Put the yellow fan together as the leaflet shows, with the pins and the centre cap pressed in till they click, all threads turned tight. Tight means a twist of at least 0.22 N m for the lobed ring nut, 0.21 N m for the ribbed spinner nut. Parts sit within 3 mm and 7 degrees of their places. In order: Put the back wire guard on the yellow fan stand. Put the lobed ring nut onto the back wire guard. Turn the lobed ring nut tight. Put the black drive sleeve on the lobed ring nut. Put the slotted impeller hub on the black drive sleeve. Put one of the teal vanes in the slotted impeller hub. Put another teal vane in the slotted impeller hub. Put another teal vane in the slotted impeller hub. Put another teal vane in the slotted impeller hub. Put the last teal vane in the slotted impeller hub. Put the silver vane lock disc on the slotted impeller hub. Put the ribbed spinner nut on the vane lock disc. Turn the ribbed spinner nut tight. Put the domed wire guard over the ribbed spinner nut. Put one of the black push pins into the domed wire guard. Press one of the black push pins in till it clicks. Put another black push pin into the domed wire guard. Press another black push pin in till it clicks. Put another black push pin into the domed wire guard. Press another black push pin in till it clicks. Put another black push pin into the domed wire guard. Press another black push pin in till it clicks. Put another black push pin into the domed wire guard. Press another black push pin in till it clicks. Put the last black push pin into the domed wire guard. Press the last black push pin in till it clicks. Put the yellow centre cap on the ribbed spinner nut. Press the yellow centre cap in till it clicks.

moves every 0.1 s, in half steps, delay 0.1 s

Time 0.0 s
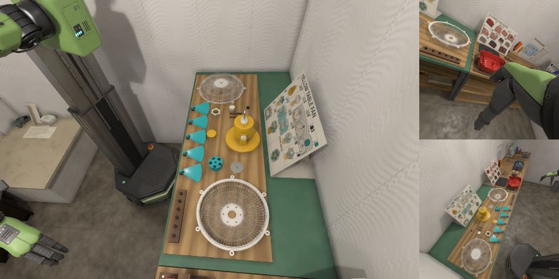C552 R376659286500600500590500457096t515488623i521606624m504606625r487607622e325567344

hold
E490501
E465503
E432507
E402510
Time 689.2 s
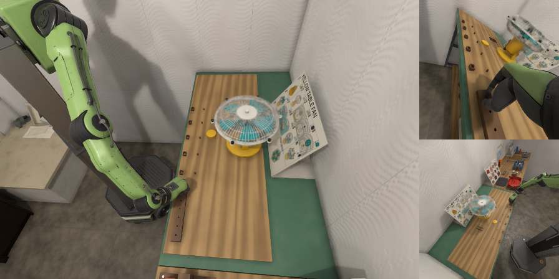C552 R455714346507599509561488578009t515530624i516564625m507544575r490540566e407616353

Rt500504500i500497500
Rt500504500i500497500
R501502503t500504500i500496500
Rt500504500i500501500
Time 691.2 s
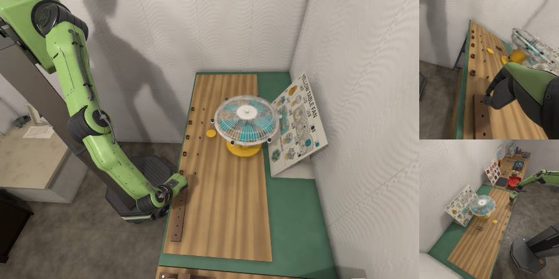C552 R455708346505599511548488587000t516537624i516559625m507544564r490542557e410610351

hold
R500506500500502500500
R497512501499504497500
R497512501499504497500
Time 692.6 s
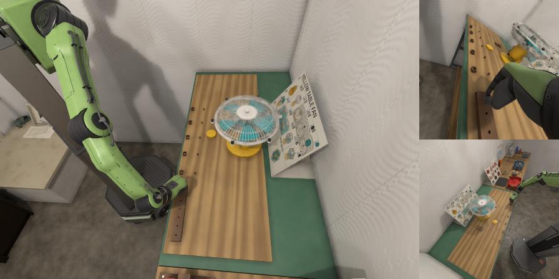C552 R455712346508599509553488584000t516537624i516559625m507545564r490543556e408613352

R499508502
hold
R500502500
hold
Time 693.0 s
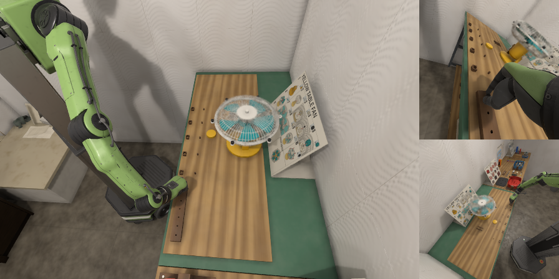C552 R455713347508599508554489583000t516537624i516559625m507545564r490543556e407614352

hold
R500502500500502500500
R499506502
hold
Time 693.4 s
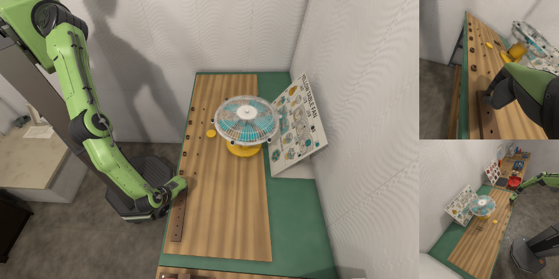C552 R455714346509599508555489583000t516537624i516559625m507545564r490543556e407614353

hold
R500500500500500500500
hold
Rt500504499i500495499
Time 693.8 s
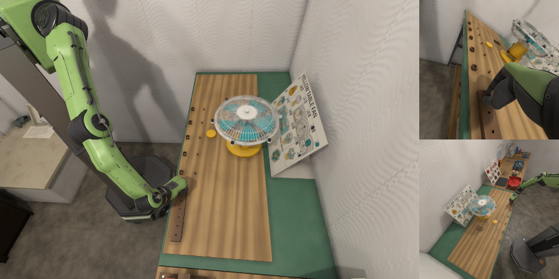C552 R455714347509599508555489583000t516537624i516559625m507545564r490543556e407615353

Rt500501500i500498500
Rt500499500i500501500
Rt500498500i500502500
Rt500497500i500503500
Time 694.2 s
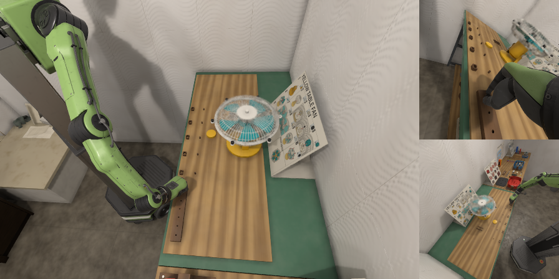C552 R455714347509599507555489583002t515536624i516560626m507545564r490543556e407615353

Rt500497500i500503500
Rt500496500m500500502r500499502
Rr500499505
Rt500497500i499501500m500498505r500498506
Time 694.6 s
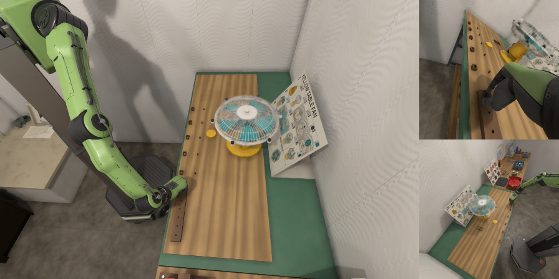C552 R455714347509599507555489583007t515532624i516563625m507545564r490542557e407615353

Ri499501500m499499503r500498506
R500500500500502500500m500498505r500499505
R503500499504508502500m500498504
R505502498507514504500m500499504
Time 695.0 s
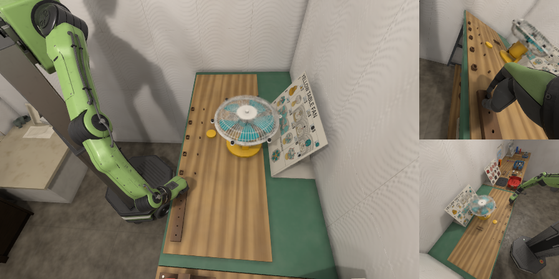C552 R455714347509599507555489583009t515530624i515564625m506544568r490540563e407615353

R505504498505512503500r500500501
R504504500501506503500
Rt499499501m500501501
R502504501500502500500m500501501
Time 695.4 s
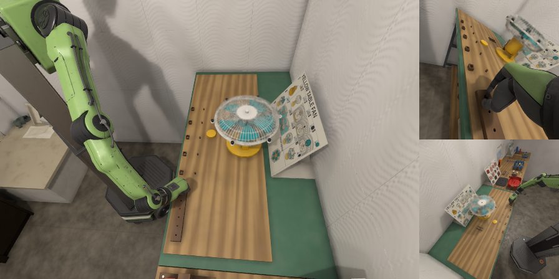C552 R456714346508599510562488578009t516530624i515565625m507542572r490540566e407616354

Rm500501501
Rm500501501
Rt498498500
R504508502501502498500
R504510500501504498500
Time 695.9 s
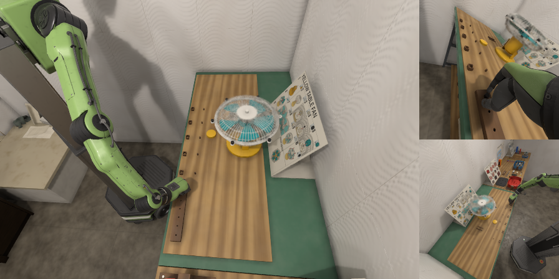C552 R456714346507599509563488577009t516530624i515565625m507543574r490540566e407616354

R504510502501504498500
Rt496497501
R503510504
Rt495497501
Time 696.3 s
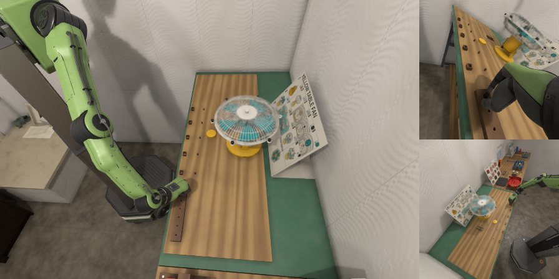C552 R456715346507599509565488575009t517530624i515565625m507544574r490540566e407617354

Rt496501501i500496500
Rt498502501i501495500
R504510502501500498500t498503500i501495500
Rt498504500i501494500
R504510505t498504500i500499500
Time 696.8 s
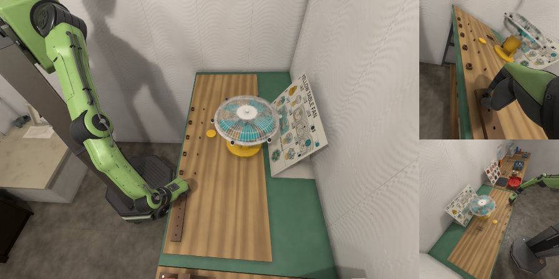C552 R456714345507599509565489575005t518532624i516561626m507544574r490540566e407617354

hold
Rt498501500
Rt498504499i501491498r500500499
R502508505t499510496i502484495m500500497r500500497
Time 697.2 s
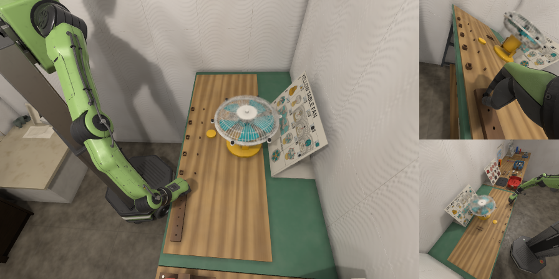C552 R457715345507599509565489575002t517535624i516560626m507544574r490540566e407617354

R502500505501494498500t500515495i503480493
R502492505501490498500i503482493m500500497r500500497
R501480503501486498500t501513496i503486495m500500497r500500497
R500472500500484500500t500509497i501492497m500500497
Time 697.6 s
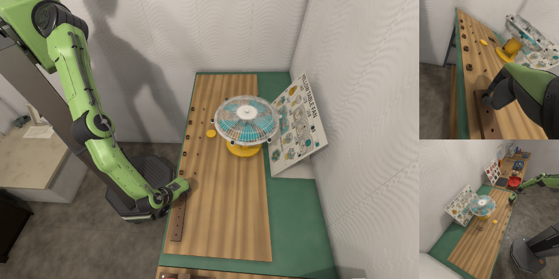C552 R457714346507599510561488578000t516535624i516556625m507544571r490540563e407616354

R497472501500484500500t500507498i501494498m500500497r500500497
R499480502500488500500t501507498m500500497r500501497
R500490500500492500500m500500497
Rm500500497r500501498
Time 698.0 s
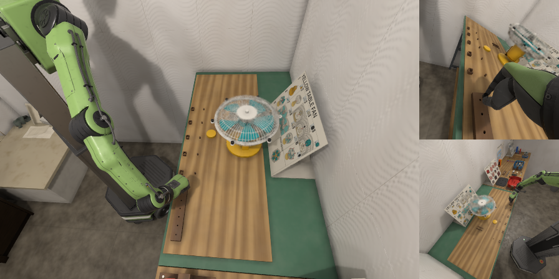C552 R457709346506599510553488584000t516535624i516557626m507544568r490540559e410612352

hold
Rm500501498r500501499
R499500502
R499508502500504500500
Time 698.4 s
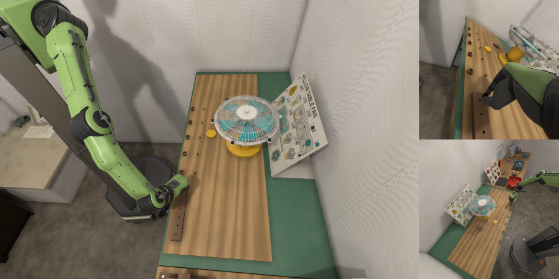C552 R457709346506599510552488584001t516535624i516557626m507545564r490542557e410612352

R497516501499506497500
R498518499499506497500
R500514500498506499500
R500510500498504499500
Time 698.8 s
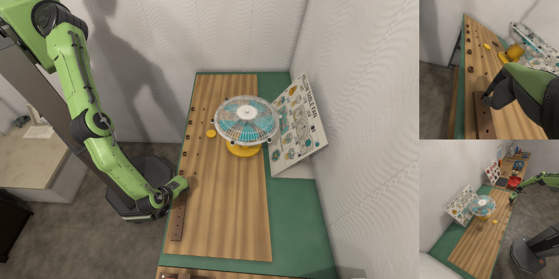C552 R457712346508599510555488582001t516535624i516557626m507545564r490542557e408614353

R499510502498504499500
R499510502
R499508502498502499500
hold
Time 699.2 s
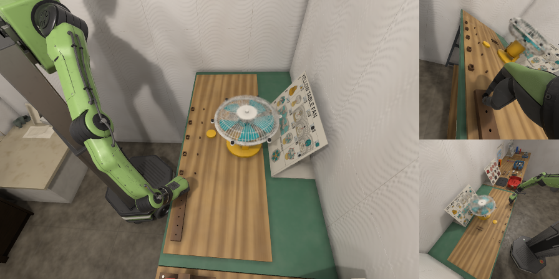C552 R457714346509599508557488581001t516535624i516557626m507545564r490542557e408615353

Rt502507498r500501499
hold
hold
R500500500500502500500t501504499i501496499
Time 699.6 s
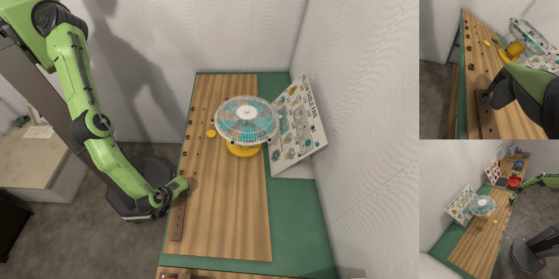C552 R457714346509599508558489581001t517535624i516557626m507545564r490543556e407615353

R500502500t499500500i500501500r500499501
Rt499498500i500502500
Rt499497500i499503500
Rt500496500i499503500
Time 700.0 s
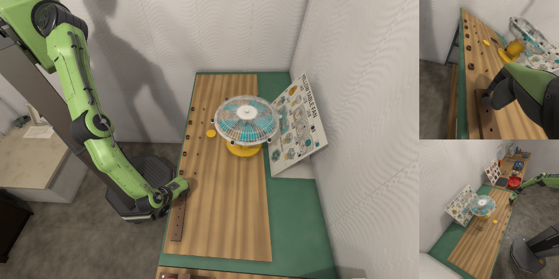C552 R457714346509599508558489580003t516534624i516559626m507545564r490542557e407616353

Ri499503500
R496500503t500498500i500503500m500501503r500499504
R495500504500498500500t499499500m500499506r500499505
Rm500499504r500499506
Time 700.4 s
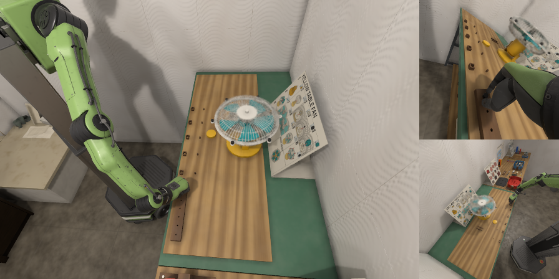C552 R456714346509599508558489581009t516531624i515563626m507545565r490541559e407616353

Rm499499502
Rm499500502
hold
Rt500503501i500494500m500499505r500499502
Rt500504501
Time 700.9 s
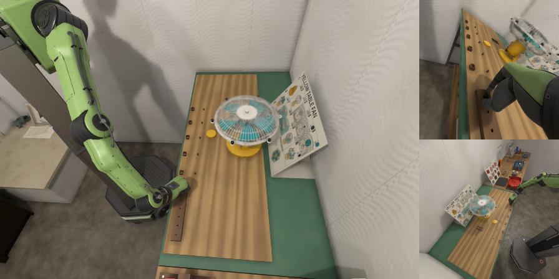C552 R456714346509599508558489581009t515530624i516564626m506544570r490541564e407615353

R499502502t500505500i501493499
R499502502t500507499i501493499r500500501
Rt500507499i500498499
Rt500504499i500496499
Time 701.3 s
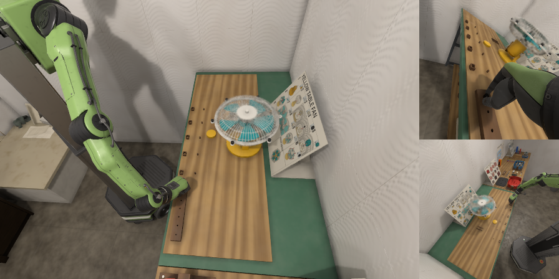C552 R456714346509599508558489581002t515534625i516558626m506543574r490540566e407615353

Rt501510497i502489496m500500498r500501498
Rt501515494i503482493m500500497r500500497
Rt502517494i504481493m500500497
R499492502500496500500t502517494m500500497r500500497
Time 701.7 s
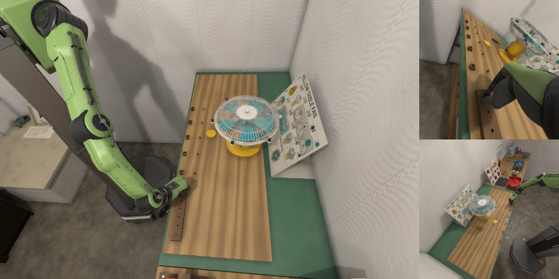C552 R456714347509599508558489581000t515536624i516558626m506543572r490540564e407615353

R500484500500490500500i503481493m500500497r500500497
R500476500501486498500m500500497
R500474500500484500500t505517494m500500497r500500497
R500476500500486500500
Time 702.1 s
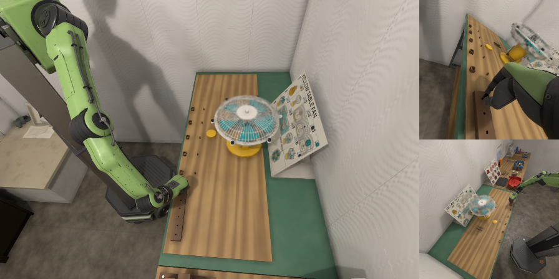C552 R456711347509599509551488585000t513536624i517557626m506543568r490540561e408613352

R500482500500488500500m500500497r500501497
R499490502
R499496502m500500497r500501498
hold
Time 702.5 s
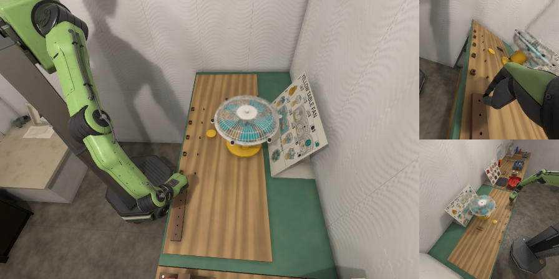C552 R456708347508599509545488588000t515536624i517557626m506544565r490541558e410610351

hold
R517494494496500500500m500501499r500501499
R538486489488502500500
R562480482481506501500
R577480476475510500500
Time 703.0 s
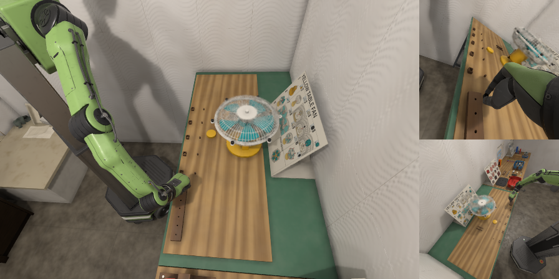C552 R460707345508600505546492589000t515536624i517557626m506544563r490542556e412608352

R582486475473516494500
R580494475475522491500
R572498478476526489500
R566500479479526488500
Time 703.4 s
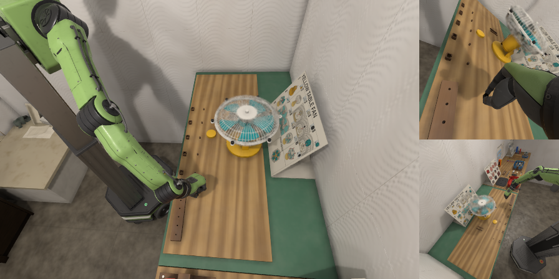C552 R477704339510599487556506583000t515536624i517557626m506545563r490542556e420604353

R561502481480528487500
R558502482483528486500
R554500484485530485500
R552496485486530483500
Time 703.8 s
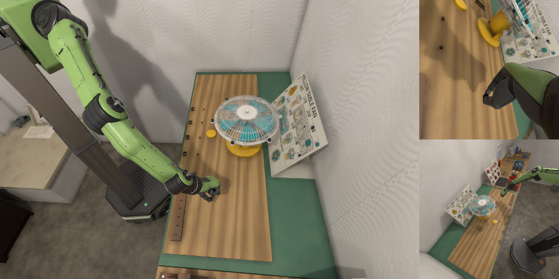C552 R490703335514594470572511569000t515536624i517557626m506545563r490542556e423604355

R546494487486530483500t504517494r500501500
R542494486488530484500
R541494488490530485500
R540492490491530484500
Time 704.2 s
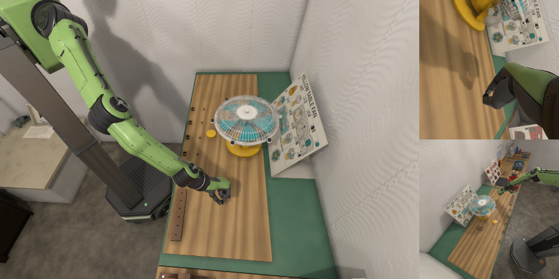C552 R500702331517589458586507550000t516536624i517557626m506545563r490543556e424606357

R537490491491532484500
R534488491493532484500
R532486492494532483500
R529484493495532484500
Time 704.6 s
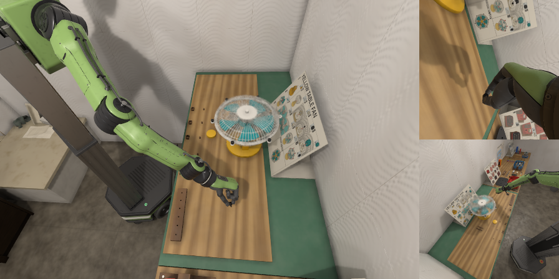C552 R507700329516585450595500531000t516536624i517557626m506545563r490543556e426609360

R528482495495532484500
R525480496495532484500
R523480495497532485500
R523478496497532485500
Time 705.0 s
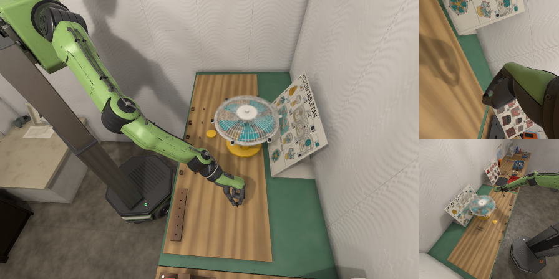C552 R513697327513581443599489507000t516536624i517557626m506545563r490543556e428612363

R522476498499532486500
R519474499499532486500
R516472500499532486500
R513472501501532485500
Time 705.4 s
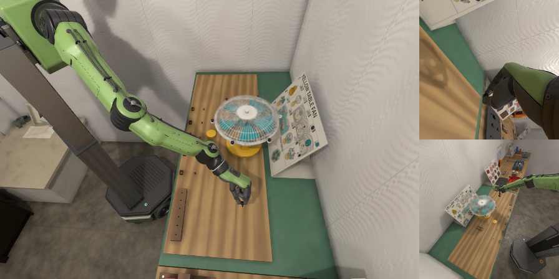C552 R518692326507580440595477481000t516536624i517557626m506545563r490543556e431616368

R511470501501532485500
R511470501501532485500
R510468503503532486500
R509468505503534486500
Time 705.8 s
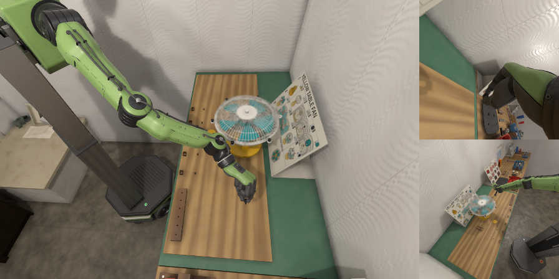C552 R521686326501580440585468459000t516536624i517557626m506545563r490543556e435616373

R507466504505534487500
R504464505505532487500
R503464506505532487500
R502462505505532487500
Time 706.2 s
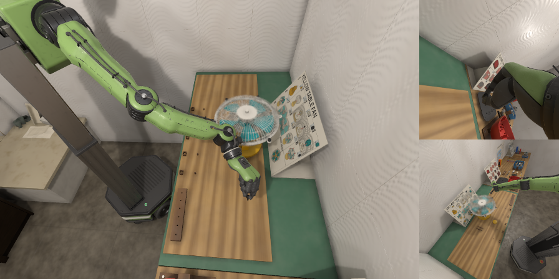C552 R522679327495583444569462438000t516536624i517557626m506545563r490543556e440616378

R502462505508532486500
R502460505508532486500
R501460507508532486500
R498460508509532487500
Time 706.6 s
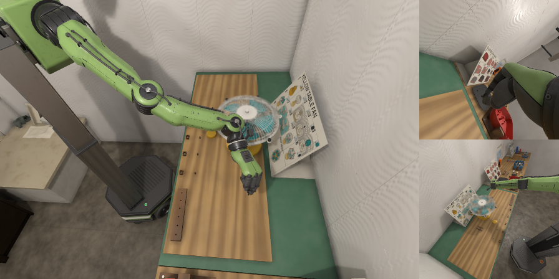C552 R523671329491586450548460422000t516536624i517557626m506545563r490543556e445613382

R497460510509532487500
R497458510509532487500
R497458510510530485500
R496456507512530486500
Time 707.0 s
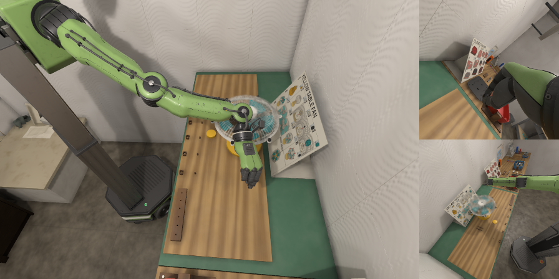C552 R522664331489590458527462412000t516536624i517557626m506545563r490543556e450608386

R495456509512530486500
R494458511512530486500
R494458511514530487500
R492456510515530485500
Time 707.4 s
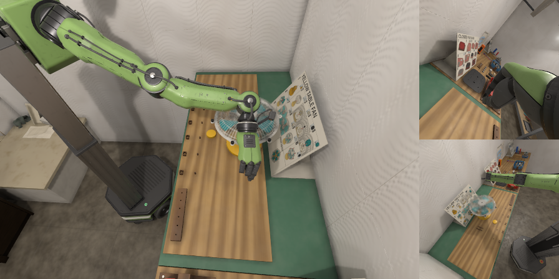C552 R522655333491594469502469405000t516536624i517557626m506545563r490543556e454602388

R492456510515530485500
R492456510517528486500
R492458510516526488500
R492462510515524490500
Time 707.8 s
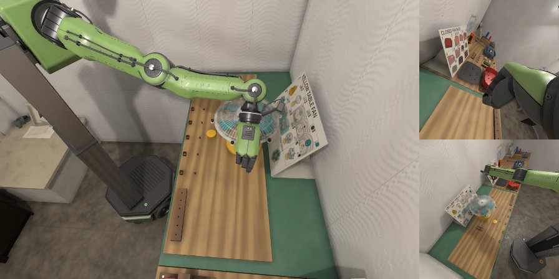C552 R521645336496598483476482405000t516536624i517557626m506545563r490543556e457594389

R493472508511518492500
R495482504507512495500
R498492504504506497500
R499496502
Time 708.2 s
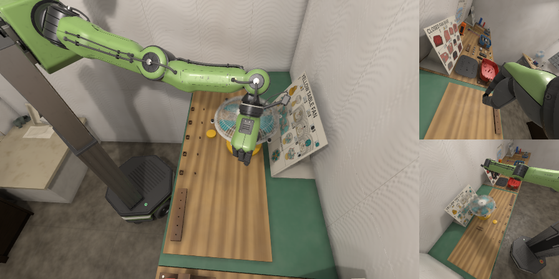C552 R520639338500600491463492408000t516536624i517557626m506545563r490543556e458589389

hold
hold
B504500501
B514500505
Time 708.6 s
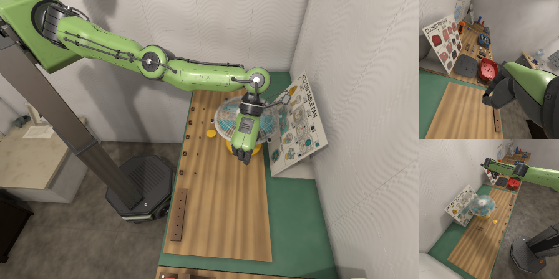C552 R519638338501600492461493408000t516536624i517557626m506545563r490543556e458589389

B529500511
B542501517
B553501522
R508502514 B558501523
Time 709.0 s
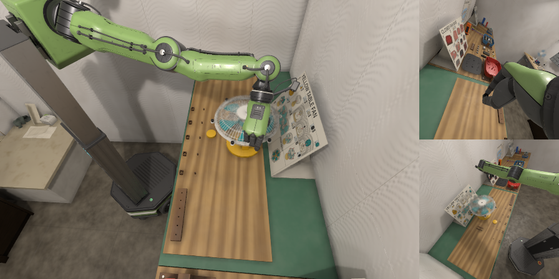C552 R532638354501600493465494407000t516536624i517557626m506545563r490543556e466589400

B559501522
B556501521
B548501518
R495498494 B536501514
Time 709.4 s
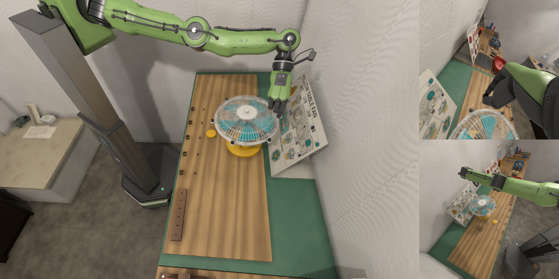C552 R553639387502600492471493405000t516536624i517557626m506545563r490543556e484589428

R496498495 B521500508
B507500505
B500500515
B499500530
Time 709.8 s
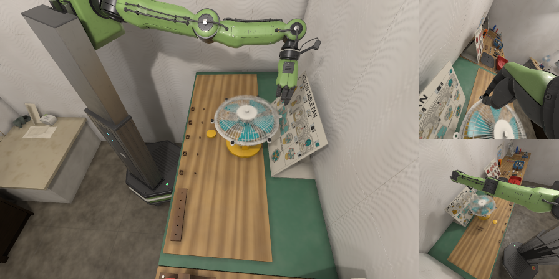C552 R560639399502600492473492404000t516536624i517557626m506545563r490543556e492589440

R499498504 B500500538
B500500530
hold
R498500493
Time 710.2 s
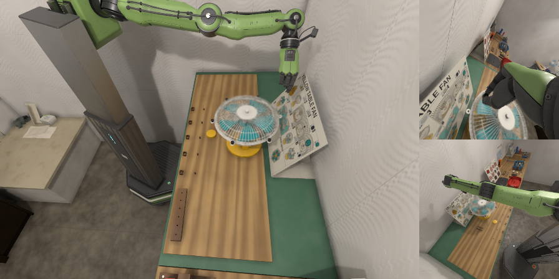C552 R565638415503600492482493402000t516536624i517557626m506545563r490543556e494589452

hold
hold
hold
hold
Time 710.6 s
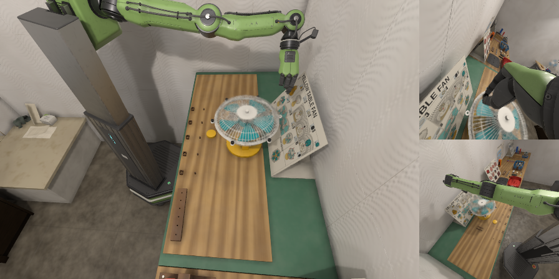C552 R565638414503600493482493402000t516536624i517557626m506545563r490543556e494589452

hold
hold
hold
R498502499
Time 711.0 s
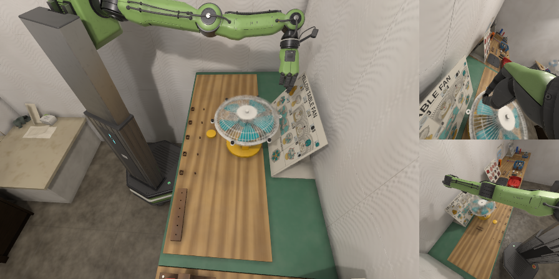C552 R565638415503600492482493402000t516536624i517557626m506545563r490543556e494589452

R500512503e500512500
R500526503e500528500
R500542500e500540500
R501552498e500544503
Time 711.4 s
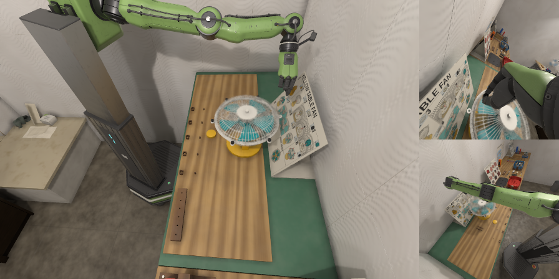C552 R565641415503600492482493402000t516536624i517557626m506545563r490543556e494592452

R500550500e500544503
R499542502e500542500
R499538502e500542500
R499540502e500542500
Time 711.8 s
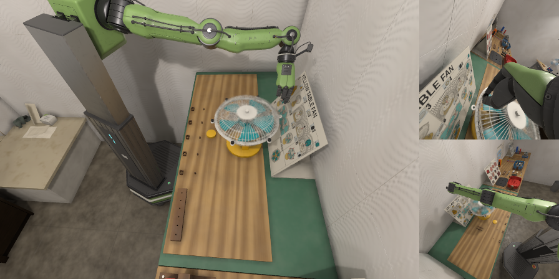C552 R565653415503600492482493402000t516536624i517557626m506545563r490543556e494601452

R500534500e500540497
R500518500e500528497
R500504500
hold
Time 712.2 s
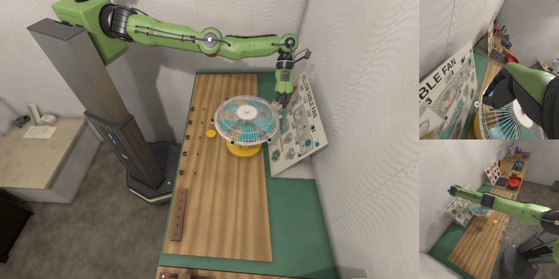C552 R566659415503600492482493402000t516536624i517557626m506545563r490543556e494609452

hold
Rt503516495i502481492
hold
R498506499
